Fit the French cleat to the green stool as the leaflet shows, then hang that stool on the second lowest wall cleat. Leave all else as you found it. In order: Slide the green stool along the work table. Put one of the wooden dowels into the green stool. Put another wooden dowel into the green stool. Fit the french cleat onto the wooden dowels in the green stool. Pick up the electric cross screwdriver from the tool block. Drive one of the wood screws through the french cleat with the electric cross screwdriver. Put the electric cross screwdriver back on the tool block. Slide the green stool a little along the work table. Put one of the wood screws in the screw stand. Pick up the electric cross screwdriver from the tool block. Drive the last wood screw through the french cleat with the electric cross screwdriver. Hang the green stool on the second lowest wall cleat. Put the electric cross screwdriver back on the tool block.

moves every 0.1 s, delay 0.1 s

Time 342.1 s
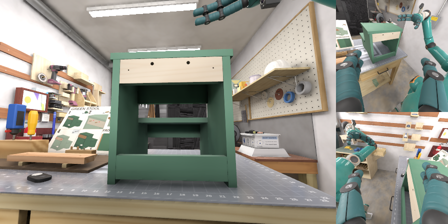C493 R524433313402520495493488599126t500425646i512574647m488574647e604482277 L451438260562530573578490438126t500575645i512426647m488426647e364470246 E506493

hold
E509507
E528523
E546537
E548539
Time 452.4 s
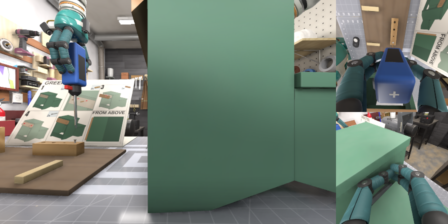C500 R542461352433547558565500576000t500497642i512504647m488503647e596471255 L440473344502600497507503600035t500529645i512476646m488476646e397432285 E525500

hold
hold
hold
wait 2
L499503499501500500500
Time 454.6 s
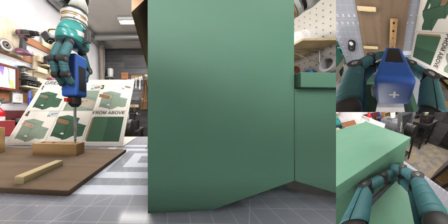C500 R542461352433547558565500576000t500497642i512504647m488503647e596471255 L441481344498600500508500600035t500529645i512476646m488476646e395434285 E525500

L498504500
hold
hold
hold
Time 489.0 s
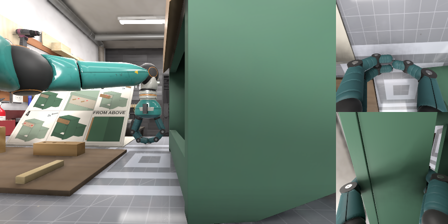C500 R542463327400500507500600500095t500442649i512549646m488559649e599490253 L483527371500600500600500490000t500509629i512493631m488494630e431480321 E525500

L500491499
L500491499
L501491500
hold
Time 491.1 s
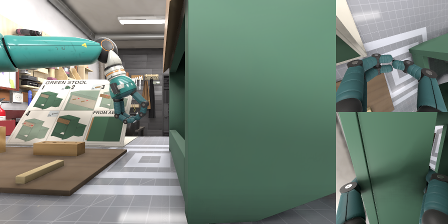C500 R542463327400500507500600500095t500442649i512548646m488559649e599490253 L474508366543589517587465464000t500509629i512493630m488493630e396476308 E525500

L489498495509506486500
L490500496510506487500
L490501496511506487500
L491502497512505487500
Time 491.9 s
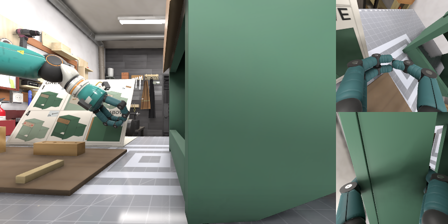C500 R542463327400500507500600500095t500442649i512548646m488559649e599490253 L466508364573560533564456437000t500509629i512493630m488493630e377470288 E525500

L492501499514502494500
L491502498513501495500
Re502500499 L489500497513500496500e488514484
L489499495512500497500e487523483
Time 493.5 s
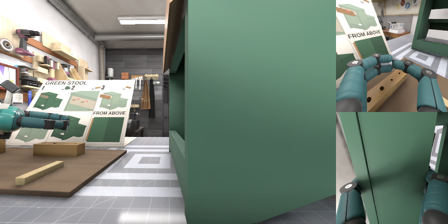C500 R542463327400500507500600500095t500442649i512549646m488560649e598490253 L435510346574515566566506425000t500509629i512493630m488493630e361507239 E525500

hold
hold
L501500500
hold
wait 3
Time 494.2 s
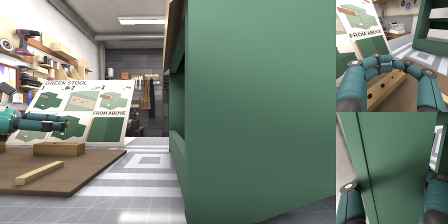C500 R542463327400500507500600500095t500442649i512549646m488560649e598490253 L435511345574514566566506425000t500509629i512493630m488493630e361508238 E525500

L501503499
L502506499t500498500i500504497
L502507499
L502508500
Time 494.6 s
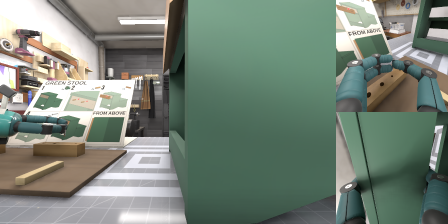C500 R542463327400500507500600500095t500442649i512549646m488560649e598490253 L435513345574514566566506425000t500509630i512493630m488493630e362510238 E525500

L502506500
L501504500
L501503499
L501503499
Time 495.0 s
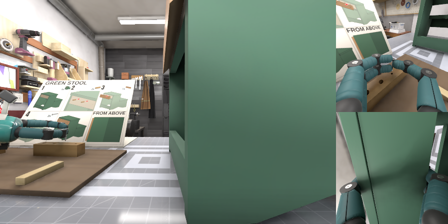C500 R542463327400500507500600500095t500442649i512549646m488560649e598490253 L435515345574514566566506425000t500510630i512493630m488493630e362512238 E525500

hold
hold
hold
hold
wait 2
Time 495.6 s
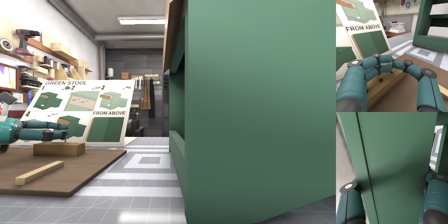C500 R542463327400500507500600500095t500442649i512549646m488560649e598490253 L435516345574514566566506425000t500510630i512493630m488493630e362512237 E525500

hold
L501501500
L501503500
L501504499
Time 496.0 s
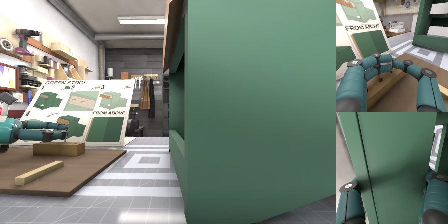C500 R542463327400500507500600500095t500442649i512549646m488560649e598490253 L435517345574515566566506425000t500510630i512493630m488493630e363513237 E525500

L501503499
L501503500
L501503500
hold
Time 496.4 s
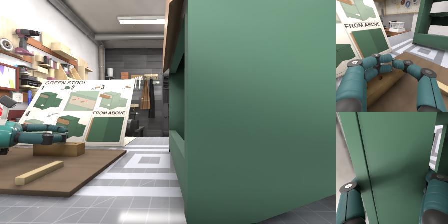C500 R542463327400500507500600500095t500442649i512549646m488560649e598490253 L435518345574515566566506425000t500509630i512493630m488493630e363514237 E525500

Li500503498m500501500
Lt500499499i500501499
Lt500501500i500499500m500499500
Lt500503500i500498500m500498500
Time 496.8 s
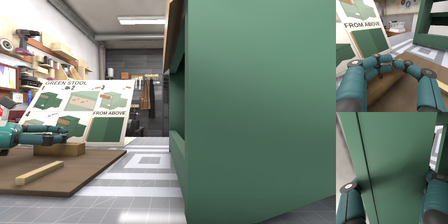C500 R542463327400500507500600500095t500442649i512549646m488560649e598490253 L435518345574515566566506425000t500510630i512493630m488493630e363514237 E525500

Lt500504500i500496500m500496500
Lt500508500i500491500m500491500
Lm500491500
hold
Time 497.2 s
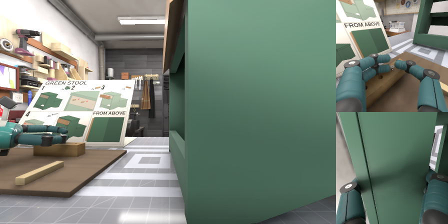C500 R542463327400500507500600500095t500442649i512549646m488560649e598490253 L435518345574515566566506425011t500515630i512487630m488488630e363514237 E525500

hold
hold
hold
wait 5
L500494499t500501500i500499500
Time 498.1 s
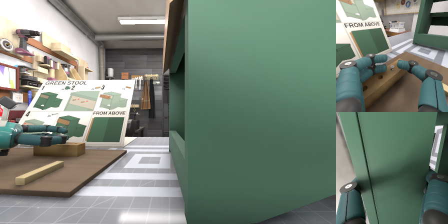C500 R542463327400500507500600500095t500442649i512549646m488560649e598490253 L435518345574515566566506425019t500518630i512483630m488483630e363514237 E525500

L500489499i500498500m500499500e496491501
L501487500e495489502
L501486500t500502500i500498500m500498500e495488502
L501480499i500498500m500498500e495484503
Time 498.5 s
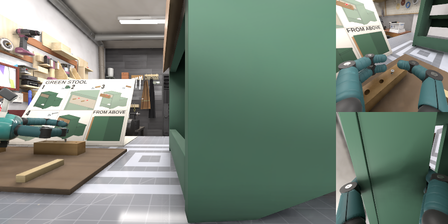C500 R542462327400500507500600500095t500442649i512548646m488559649e599490253 L435513345574515566566506425021t500519630i512482630m488482631e362510238 E525500

L501475499t500503500i500497500m500497500e494482502
L500473500i500498500e494481503
L500476500e495481502
L501485499
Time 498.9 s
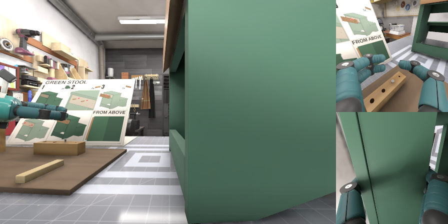C500 R542463327400500507500600500095t500442649i512549646m488560649e599490253 L435502345574514566566506425026t500522630i512479631m488479631e359502239 E525500

L502495499
hold
hold
hold
Lt500506506i500494506m500494506
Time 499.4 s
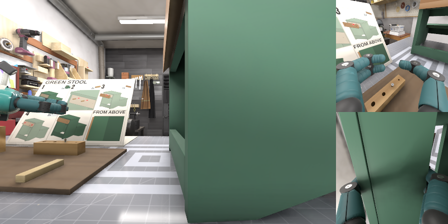C500 R542462327400500507500600500095t500442649i512548646m488559649e599490253 L435500345574514566566506425027t500522630i512479631m488479631e359499239 E525500

Lt500522515i500478515m500478515
Lt500537517i500459517m500459517
Lt500541510i500455509m500455509
Lt500531502
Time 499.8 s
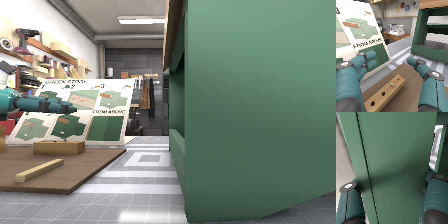C500 R542462327400500507500600500095t500442649i512548646m488559649e599490253 L435500345574514566566506425099t500557648i512441649m488441649e359499239 E525500

Lt500518498i500485498m500485498
hold
hold
L501486505494503497500t500496500i500504500m500504500
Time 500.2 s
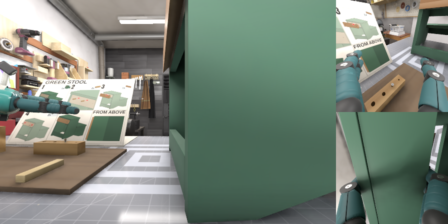C500 R542462327400500507500600500095t500442649i512548646m488559649e599490253 L435500345574514566566506425126t500575646i512426647m488426647e359499239 E525500

L502472512487506494500t500488500i500512500m500512500
L506466522484507495500t500488500
L508466530483506496500t500490499i500511499m500510499
L509466537483504496500t500493499i500511499m500510499
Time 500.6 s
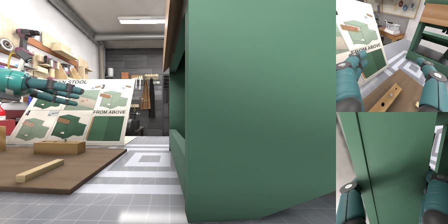C500 R542462327400500507500600500095t500442649i512549646m488559649e599490253 L437488352580521556559487420109t500563646i512438647m488437647e359491249 E525500

L509466541483503497500t500495500i500511500m500511500e516453548
L507468543482500499500t500495500i500512500m500512500
L505468543482497500500t500494500i500513500m500513500
L500470540483495501500t500492500i500505500m500510500
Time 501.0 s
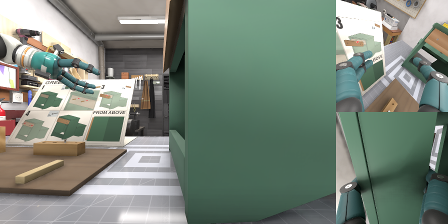C500 R542463327400500507500600500095t500442649i512549646m488559649e599490253 L440472373582534546557461428085t500555646i512453646m488452647e369465274 E525500

L496471534483493501500t500492500i500505500m500505500
L491473527484491501500t500491500i500503500m500503500
L487476520485489502500t500498500i500501500m500501500
L483478512485488503500i500504500m500505500
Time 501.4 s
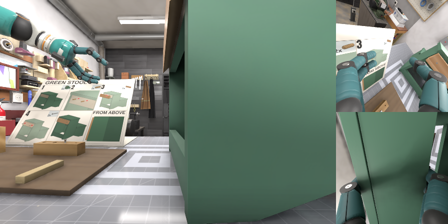C500 R542463327400500507500600500095t500442649i512548646m488559649e598490253 L437461384577545546564448444072t500546646i512458646m488458647e381450283 E525500

L480480506486488503500t500499500i500501500m500501500
L477482500486488502500t500496500
L475483496487487502500t500495500
L474485492487486503500t500499500i500501500m500501500
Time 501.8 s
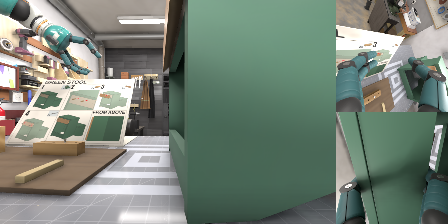C500 R542463327400500507500600500095t500442649i512548646m488559649e599490253 L425452385565559549575440473068t500544646i512459646m488460647e389441285 E525500

L472487488487486503500t500496500i500504500m500504500
L471488485488487503500t500499500i500500501m500499500
L470489483488486503500t500499500i500499500
L469491481488486503500m500498500
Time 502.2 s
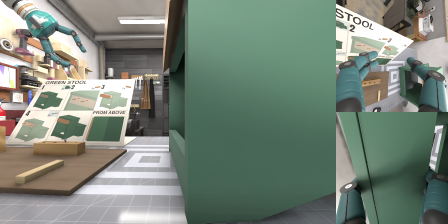C500 R542463327400500507500600500095t500442649i512548646m488559649e599490253 L411447379551570549580440502065t500542646i512460647m488460647e390438283 E525500

L469492479489486503500m500499500
L469493478489486503500
L468495478489485503500
L468496478489485503500
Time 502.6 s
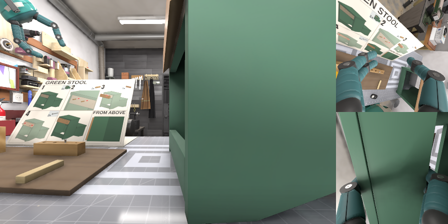C500 R542463327400500507500600500095t500442649i512548646m488559649e599490253 L396444370538580547579446530066t500542646i512459647m488459647e388435279 E525500

L468497477489485503500
L469498477489485503500
L470499477490485503500
L470501478490485504500
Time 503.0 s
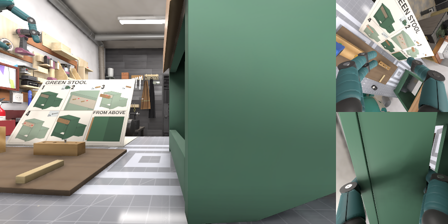C500 R542463327400500507500600500095t500442649i512548646m488559649e599490253 L381443359524588541570455556066t500542646i512459647m488459647e388434277 E525500

L472502479490484504500
L473504481491484503500
L474505482491484503500
L477508484491484504500
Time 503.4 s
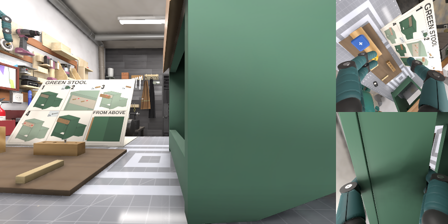C500 R542463327400500507500600500095t500442649i512548646m488559649e599490253 L367445351511594532555467577066t500542646i512459647m488459647e389433277 E525500

L479509485492484504500
L481511487492484503500
L484513489492483503500
L487516492493483504500e491507496
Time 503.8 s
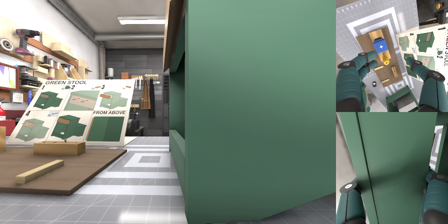C500 R542463327400500507500600500095t500442649i512548646m488559649e599490253 L358450345500598522534479592066t500542646i512459647m488459647e387433276 E525500

L491517494494484504500
L495517496495486503500
L498513498497488502500
L500511499498491501500e499498497
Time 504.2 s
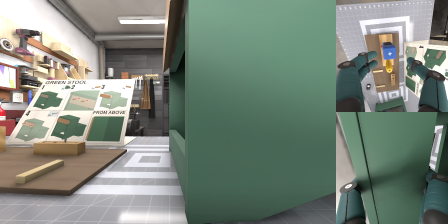C500 R542463327400500507500600500095t500442649i512548646m488559649e599490253 L354457343493599515516487598066t500542646i512459647m488459647e384436274 E525500

L500508499498494501500e502496498
L500504499
L501502499499498500500
hold
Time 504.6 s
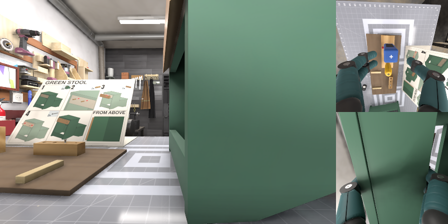C500 R542463327400500507500600500095t500442649i512548646m488559649e599490253 L354461343490599511507489599066t500542646i512459647m488459647e384435273 E525500

hold
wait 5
L502498499
hold
hold
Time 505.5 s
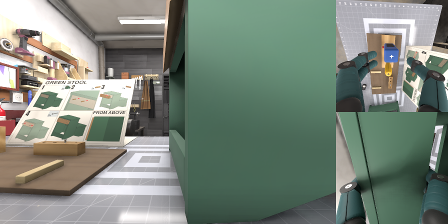C500 R542463327400500507500600500095t500442649i512549646m488560649e599490253 L354460343490599511507489599066t500542646i512459647m488459647e384435273 E525500

Rt500535501i500475499
hold
L501501500t500499500i500501500m500501500
L501509501497499498500t500496500i500503500m500503500
L500517502494499496500t500498500i500502500m500502500
L500523502494499496500t500495499i500504500m500504500
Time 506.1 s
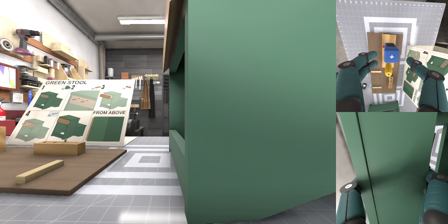C500 R542463327400500507500600500095t500442649i512548646m488560649e598490253 L354464343493600507506494600062t500540646i512461647m488461647e385437277 E525500

L501525501495499496500t500499500i500501500m500501500
L502526500497500497500e493507498
L502528500i500501500e490504493
L502526500499501499500
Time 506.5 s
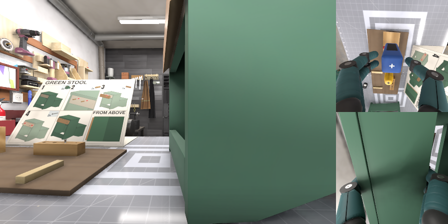C500 R542463327400500507500600500095t500442649i512548646m488560649e599490253 L354476344497600501505499600060t500539646i512462647m488462647e382440277 E525500

L502525499t500499500m500501500
L502520500t500495500i500503500m500503500
L502514500t500499500i500501500m500501500
L501507499
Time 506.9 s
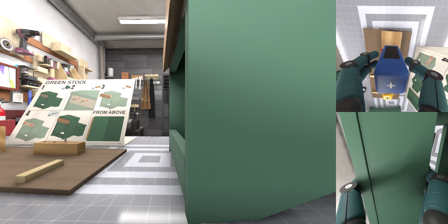C500 R542462327400500507500600500095t500442649i512548646m488560649e599490253 L354485344498600501505500600056t500537646i512464647m488464647e380441275 E525500

hold
hold
Lt500495500i500504500m500504500
Li500505500m500505500
Lt500495500i500505500m500505500
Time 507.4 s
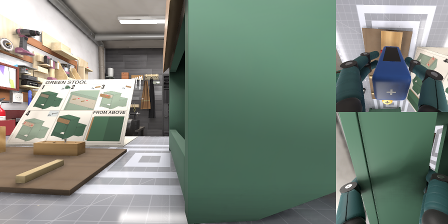C500 R542462327400500507500600500095t500442649i512548646m488560649e599490253 L354486344498600501505500600053t500535646i512465647m488465647e380441274 E525500

Lt500495500i500505500m500505500
Lt500495500i500505500m500505500
Lt500495500i500505500m500505500
Lt500494500i500501500m500505500
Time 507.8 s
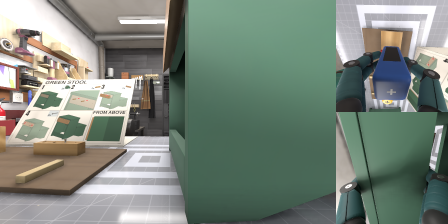C500 R542462327400500507500600500095t500442649i512548646m488560649e599490253 L354486344498600501505500600042t500529646i512471647m488470647e380441274 E525500

Lt500494500m500499500
Lt500492498i500507499m500506499
Lt500479492i500519495m500518495
Lt500467484i500529490m500529490
Lt500465481i500531488m500531488
Lt500464481i500532488m500532488
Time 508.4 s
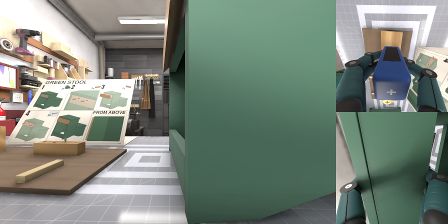C500 R542462327400500507500600500095t500442649i512548646m488560649e599490253 L354486344498600500505500600036t500525645i512472647m488472647e380441274 E525500

hold
L501499500500500500500
hold
hold
